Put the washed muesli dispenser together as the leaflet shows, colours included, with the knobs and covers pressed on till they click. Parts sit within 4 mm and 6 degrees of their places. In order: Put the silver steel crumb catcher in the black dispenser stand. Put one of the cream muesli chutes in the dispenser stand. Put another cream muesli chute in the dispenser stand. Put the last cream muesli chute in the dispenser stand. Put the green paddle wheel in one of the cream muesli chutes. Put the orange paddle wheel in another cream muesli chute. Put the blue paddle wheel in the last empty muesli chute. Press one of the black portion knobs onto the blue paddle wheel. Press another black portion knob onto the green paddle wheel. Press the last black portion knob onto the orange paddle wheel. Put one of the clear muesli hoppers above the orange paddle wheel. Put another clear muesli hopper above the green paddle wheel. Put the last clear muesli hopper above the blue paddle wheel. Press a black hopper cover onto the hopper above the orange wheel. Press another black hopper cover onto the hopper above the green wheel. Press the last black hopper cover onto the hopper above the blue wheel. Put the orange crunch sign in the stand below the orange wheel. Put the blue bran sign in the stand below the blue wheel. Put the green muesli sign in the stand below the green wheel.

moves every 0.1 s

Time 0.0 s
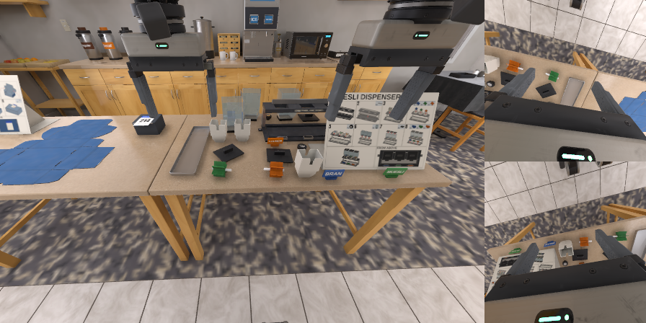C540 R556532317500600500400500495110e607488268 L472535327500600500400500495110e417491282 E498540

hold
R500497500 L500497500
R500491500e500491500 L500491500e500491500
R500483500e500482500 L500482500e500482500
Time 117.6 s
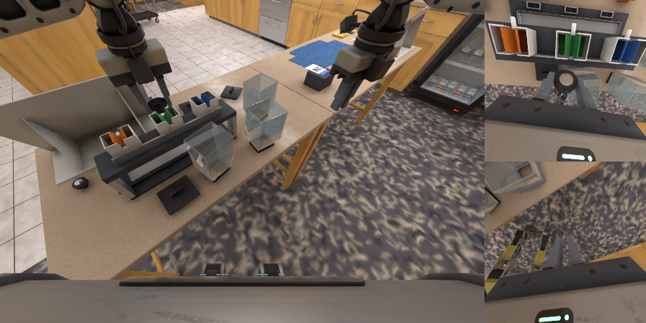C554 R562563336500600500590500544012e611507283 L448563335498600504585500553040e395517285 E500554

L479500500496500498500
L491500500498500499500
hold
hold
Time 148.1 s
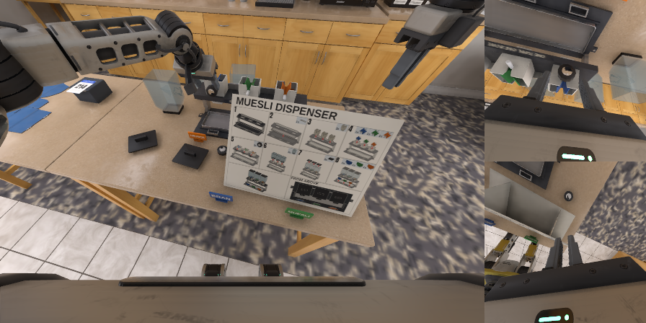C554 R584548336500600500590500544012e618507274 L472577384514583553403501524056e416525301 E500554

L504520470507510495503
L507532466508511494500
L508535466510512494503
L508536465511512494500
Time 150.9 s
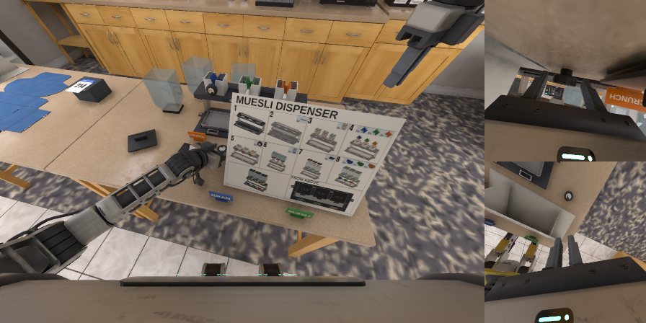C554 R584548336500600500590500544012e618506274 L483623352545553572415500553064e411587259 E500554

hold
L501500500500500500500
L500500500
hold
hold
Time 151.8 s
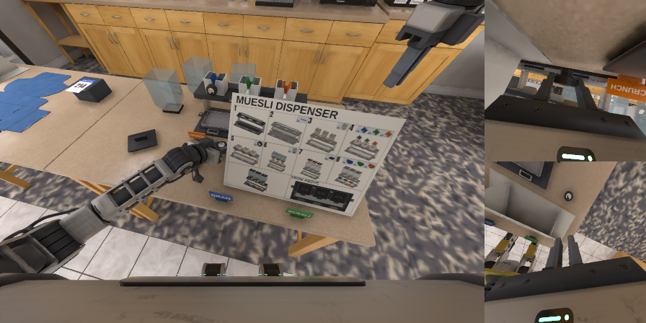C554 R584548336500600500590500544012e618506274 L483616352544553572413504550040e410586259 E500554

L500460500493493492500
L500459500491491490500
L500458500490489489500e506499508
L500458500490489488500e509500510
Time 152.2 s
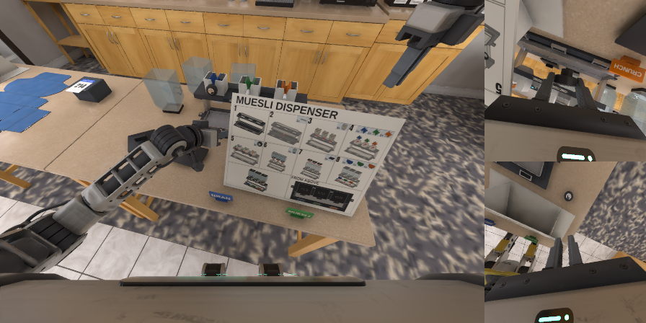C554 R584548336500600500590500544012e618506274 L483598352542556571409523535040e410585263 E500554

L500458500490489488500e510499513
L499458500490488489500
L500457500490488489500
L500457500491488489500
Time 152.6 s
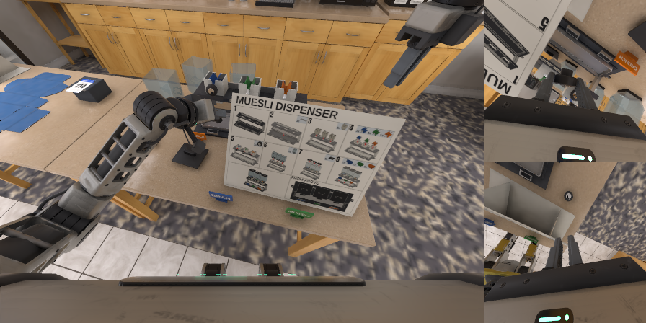C554 R584548336500600500590500544012e618506274 L483580352540560570411542515040e415583269 E500554

L500458500491488489500e517493523
L500458500491488489500e519491524
L500458500491488489500e520488526
L500458500491488489500
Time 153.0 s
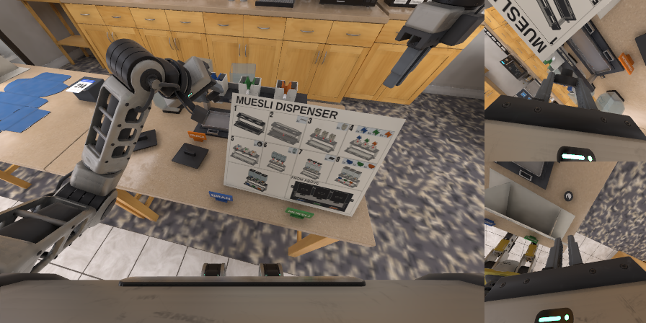C554 R584548336500600500590500544012e618506274 L483562352537563569418557492040e422579280 E500554

L500458500491488489500e511475529
L500458500491488489500e502466529
L499458500491487490500e498462528
L499458500491487490500e498458526
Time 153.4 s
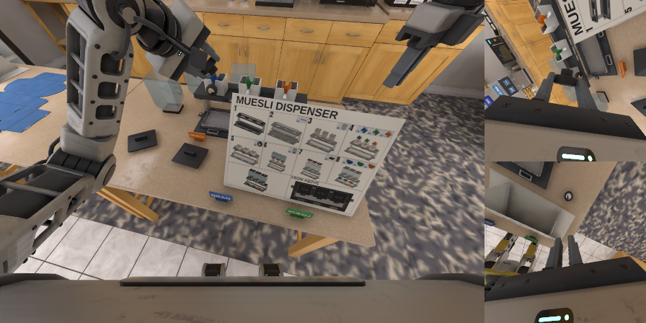C554 R584548336500600500590500544012e618506274 L482543352534566567432567469040e425566292 E500554

L500458500491487489500e498458522
L500458499492487489500e499456519
L499457499492487489500e499455516
L499457500492487489500e500454513
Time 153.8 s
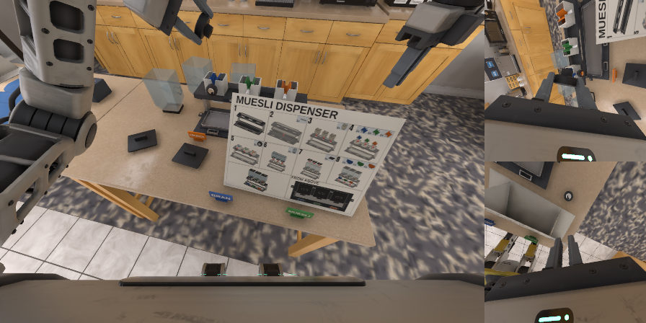C554 R584548336500600500590500544012e618506274 L482525352532569565451571449040e424547301 E500554

L501458500492487490500e498455509
L503461500493486490500e499455506
L511469499493486490500e505459505
L521478499493486490500e509465503
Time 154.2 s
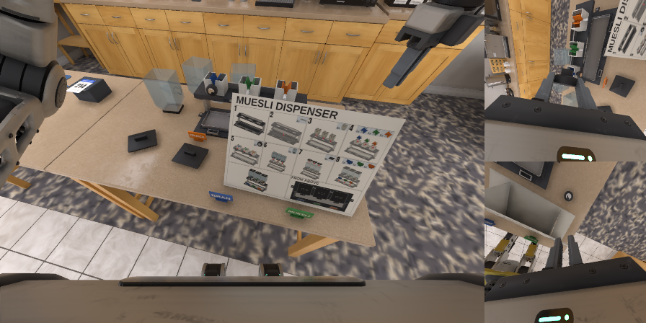C554 R584548336500600500590500544012e618506274 L485510352529572563474570433040e425528304 E500554

L532489499493486490500e515470503
L538496499493486489500e519475503
L542499499493486489500e524477503
L541501500493486490500e527477502
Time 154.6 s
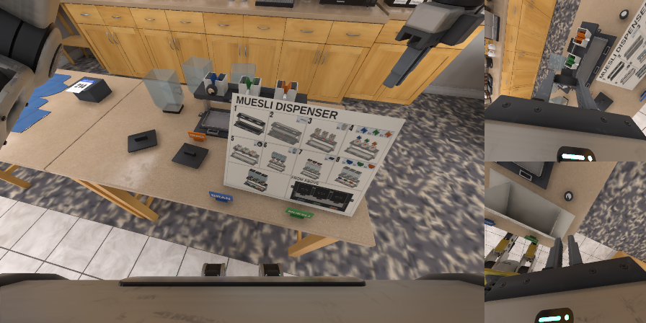C554 R584548336500600500590500544012e618506274 L502508351527574562500564423040e433517305 E500554

L535501507493485490500e527483501
L527503515494485490500
L516510520494485490500
L506520522494485491500
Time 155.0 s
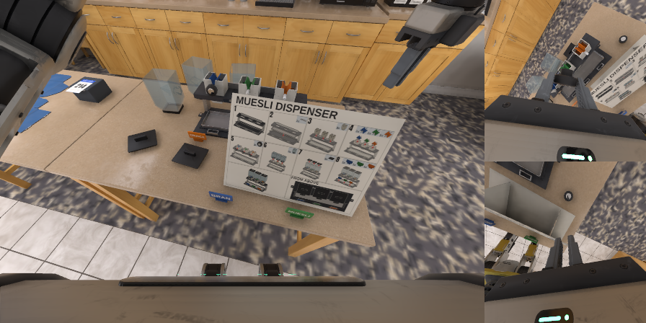C554 R584548336500600500590500544012e618506274 L511511358523576560527554420040e443512306 E500554

L499530519494485491500
L496537514494485490500
L495541512494485490500
L496542511494485491500
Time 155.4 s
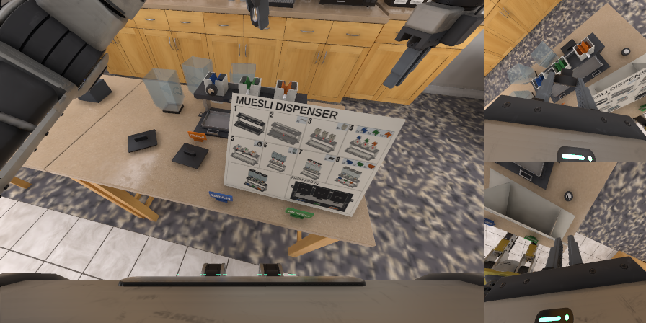C554 R584548336500600500590500544012e618506274 L510528364521579558551541425040e443522307 E500554

L496541511494484492500
L495541511494484492500
L495542511495484491500
L496542511495484491500e501528498
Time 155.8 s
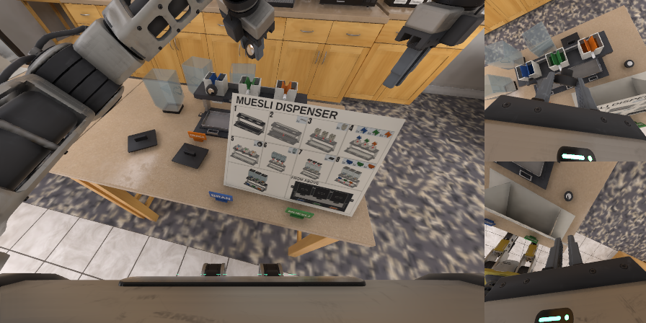C554 R584548336500600500590500544012e618506274 L508546369518581556573528437040e442532307 E500554

L496541511495484492500
L496541511495484492500
L496541511495484492500
L496541511495484492500
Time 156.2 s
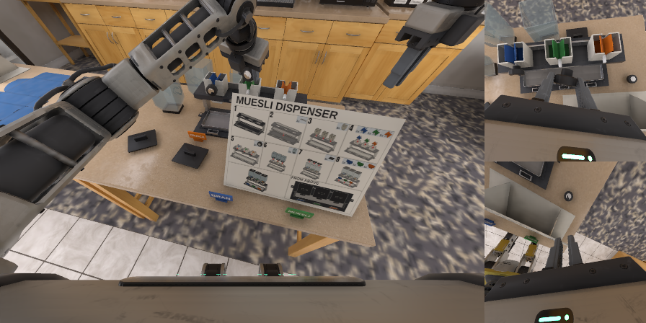C554 R584548336500600500590500544012e618506274 L506563374514583554588514455040e443543306 E500554

L496541511496484492500
L496541511496484492500
L496539509497487494500
L497534507498490495500
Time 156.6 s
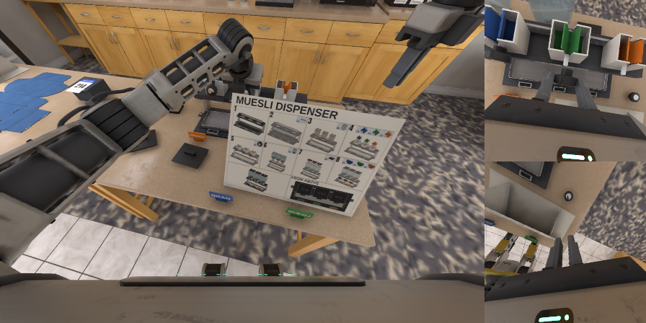C554 R584548336500600500590500544012e618506274 L505581378512585552597502475040e445550304 E500554

L498524503499494497500
L500514501
L500506500
L500502500500500500500
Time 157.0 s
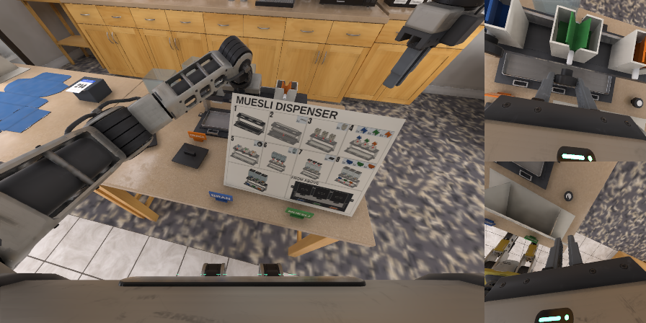C554 R584548336500600500590500544012e618506274 L504586379511585552598500478040e446554303 E500554

hold
hold
L501500502
L502500504
L503499507
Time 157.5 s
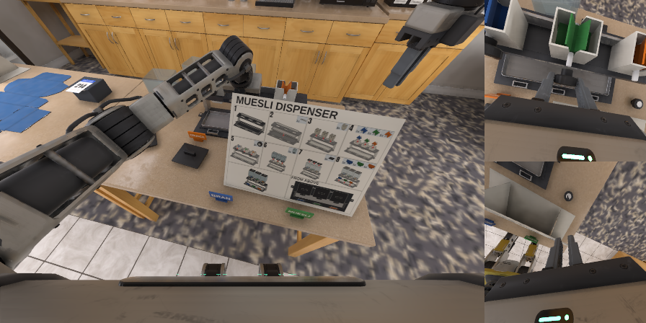C554 R584548336500600500590500544012e618506274 L505586380511585552598500478040e446553303 E500554

L503499510
L503499512
L503500512
L503501513
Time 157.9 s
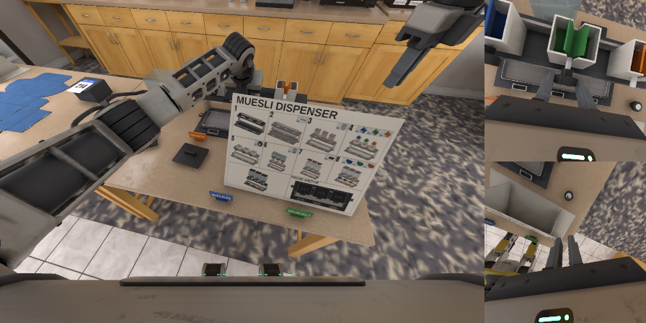C554 R584547337500600500590500544012e618506275 L506586384511585551598500479040e451551305 E500554

L503502516
L503502518
L502502511
L502501510
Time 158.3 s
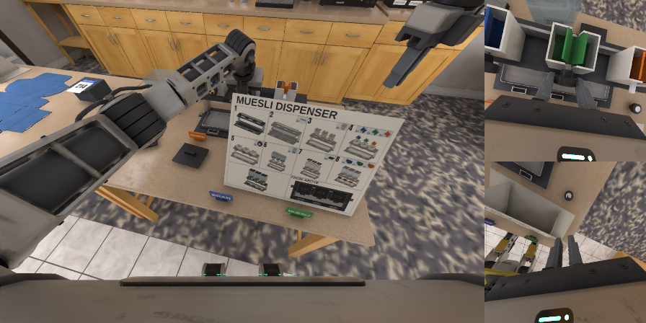C554 R584548337500600500590500544012e618506275 L506586387511586550598500478040e454548305 E500554

hold
hold
hold
L501501507
L500501504
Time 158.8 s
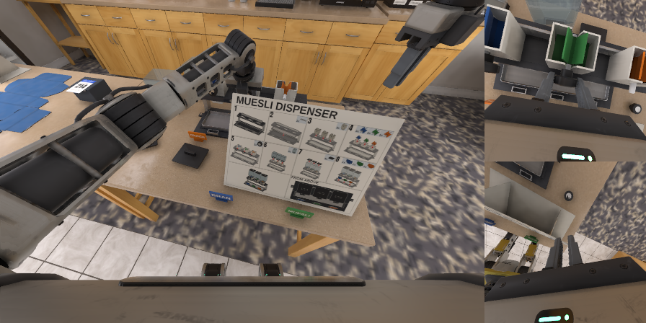C554 R584548336500600500590500544012e618506274 L506586386511586550598500478040e454548305 E500554

L500501500
L499501495
L498500493
L497500493
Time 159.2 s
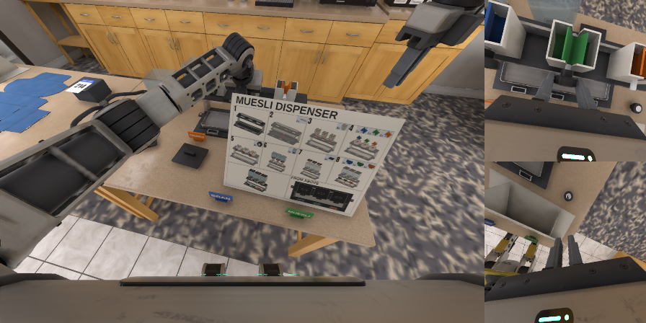C554 R584548336500600500590500544012e618506274 L506586384512585552598500478040e450551304 E500554

L499500496
hold
hold
L501500500
L501500503
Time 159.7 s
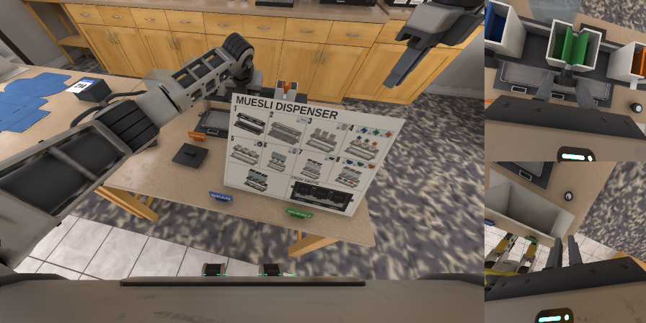C554 R584548336500600500590500544012e618506274 L506586384511585552598500478040e450551304 E500554

R500500500 L501500503
L501500502500500500516
hold
L500500500
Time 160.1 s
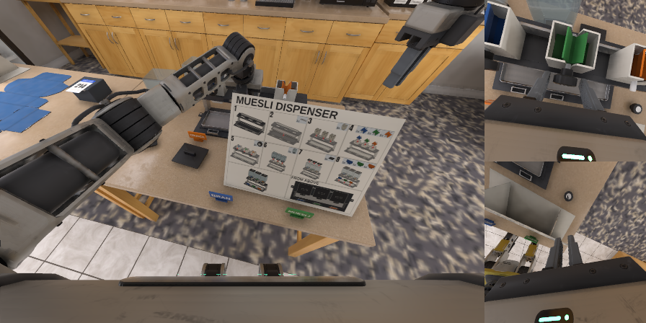C554 R584548336500600500590500544012e618506274 L506586385511585552598500478056e451550304 E500554

hold
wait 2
R500503501500502501500 L499495497
R500506501501506502505 L498488493
R501511502502511504500 L497479488e490501500
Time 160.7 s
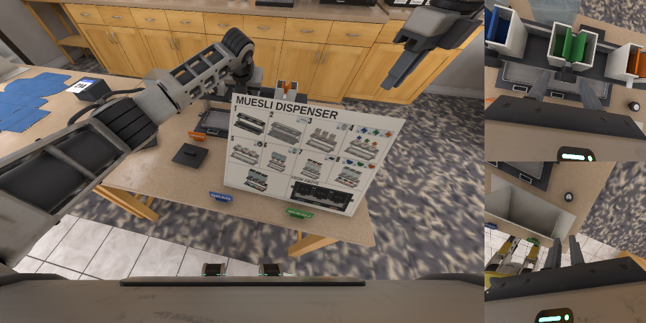C554 R584550337498600501592501539017e618507274 L506583383511585552598500478056e450550304 E500554

R501515503502514505504 L495473483
R501517504502516506500 L489470479498500500500
R501517505502517507504 L481468478496500501500
R501518504502517508500 L471469476494500502500
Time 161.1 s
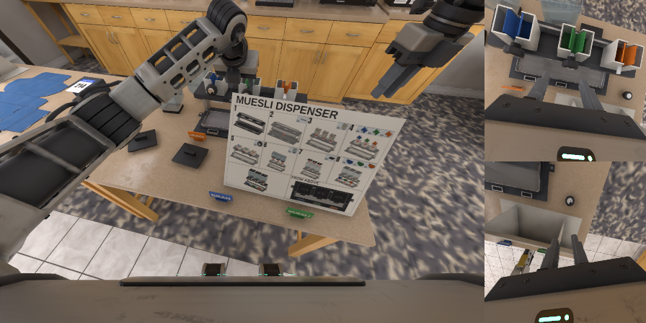C554 R585557339489599505598510516024e621511271 L500569374511586549598500478056e442548304 E500554

R501518504501517508503 L464471474492500502500
R501518504501517507500 L458475472490500502500
R501517505500517507504 L455481472489500502500e464486496
R502515506500517508500 L453489471489500503500e455480492
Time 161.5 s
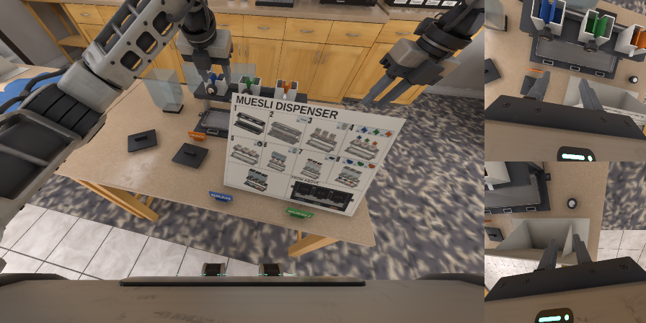C554 R585564341480598510597521491031e623515269 L482560362508592537598500478056e429544303 E500554

R504512508500517509503 L451496469489500503500e450477487
R506507511499517508500 L452503468489500502500e450478482
R508503513499516508504 L454510470489500502500e455483479
R509501515499516509500 L459522474489500502500e465497479
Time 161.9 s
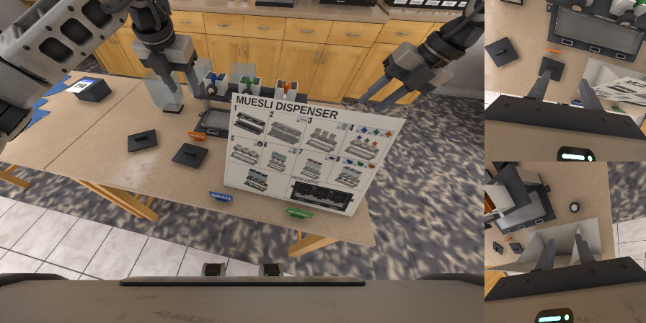C554 R588567346471594515589533467038e624517268 L462562349505597523598500479056e408536296 E500554

R509500515498516509500 L465534477489500502500e473508480
R507503513497516509500 L470543479490500503500
R505507510497516509505 L472547481490500503500
R502512506497516509500 L473546482490500502500
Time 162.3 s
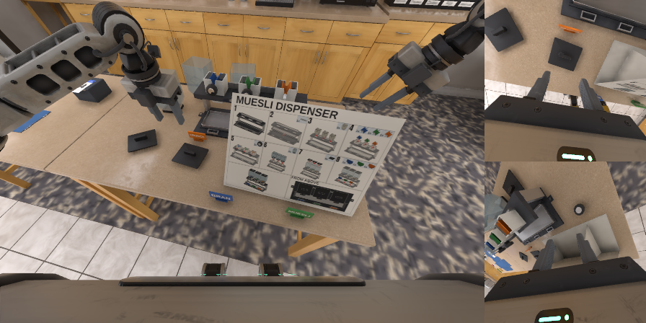C554 R591569351462591519573542445043e623519269 L449581340502600509598500478056e398541287 E500554

R500516502497515510500 L475543484491500502500
R499517501496515510500 L482532488494500501500
R499518501496515510504 L489520492496500501500
R499518501496515510500 L494509496
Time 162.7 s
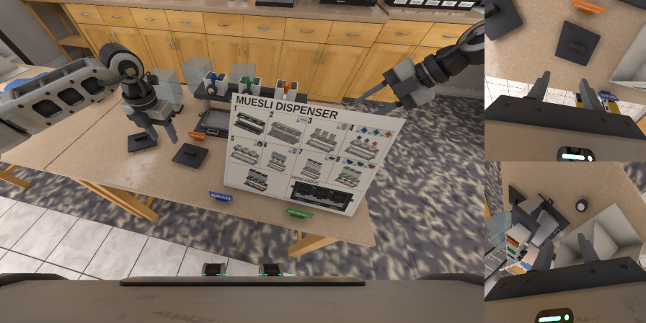C554 R590577351453585523552547429047e625522268 L442593335500600500598500478056e394545282 E500554

R499518500495515510500
R499517500494515511500
R499517500494514511504 L501500500
R499518501494513511500
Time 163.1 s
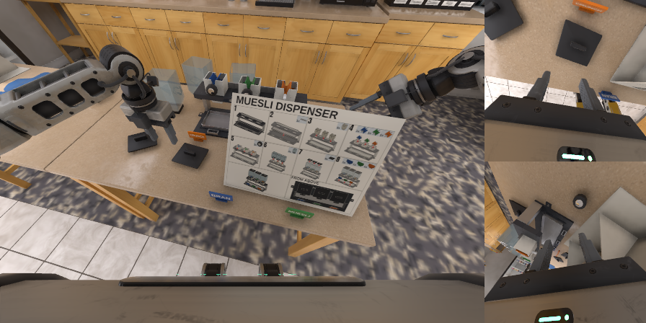C554 R590584351446580527527547416051e625526266 L442593335500600500598500478056e394545282 E500554

R498518501494513511500
R498517501494513511500
R499517500493513511505e500505499
R499518500493513511500e499505503
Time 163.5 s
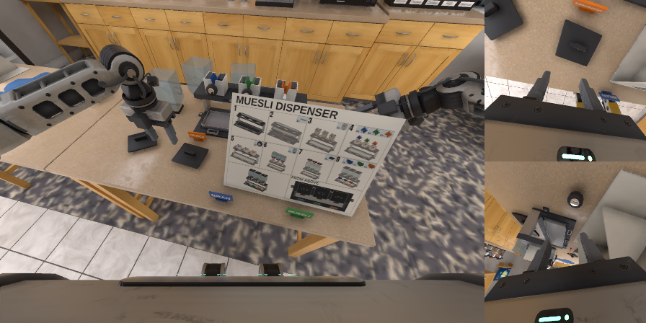C554 R589592352438573530502540408056e625529266 L442593335500600500598500478056e394545282 E500554

R499517501493513512500
R499518500492512512500
R499517500492511512504
R499517501491511512500
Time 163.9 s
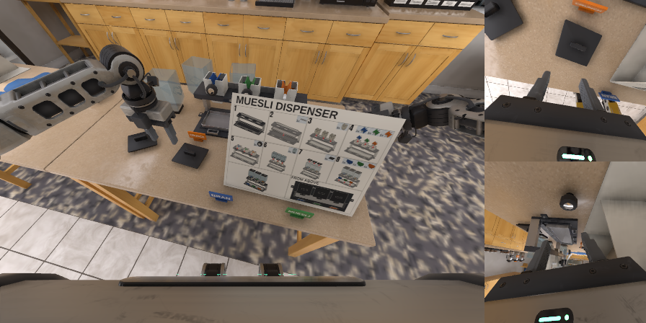C554 R589599352432565534479527406060e625533267 L442593335500600500598500478056e394545282 E500554

R499517501491511512500
R499518500491511512500
R499518500491510512504
R499517501492509511500
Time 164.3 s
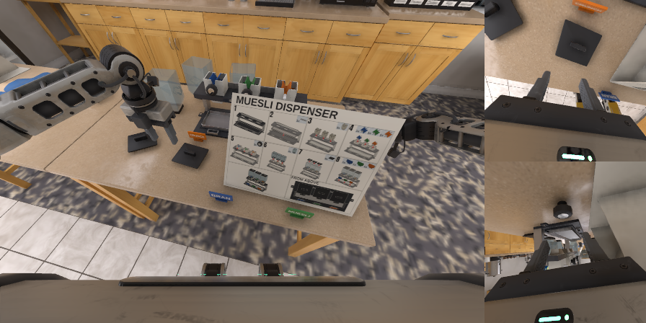C554 R588607352426557536462509408064e623539270 L442593335500600500598500478056e394545282 E500554

R499517501493507510500
R500514500496505506500
R500510499498502503500
hold
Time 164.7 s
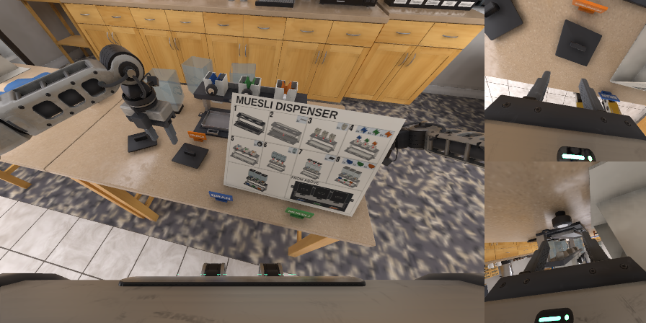C554 R588612352424553537456500410064e620544272 L442593335500600500598500478056e394545282 E500554

hold
hold
hold
R497508503
R493517506500499500500
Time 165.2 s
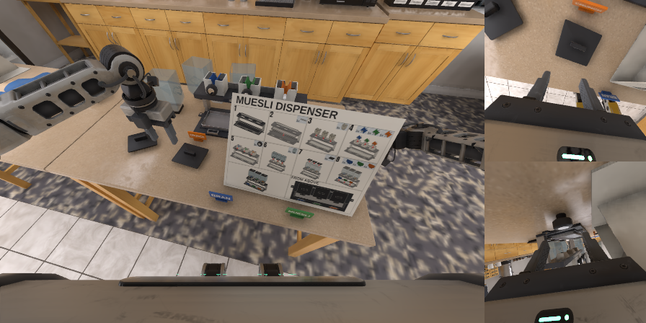C554 R587615353424553537456500410064e620545273 L442593335500600500598500478056e394545282 E500554

R489523506
R489522506
R491517504
R495510503
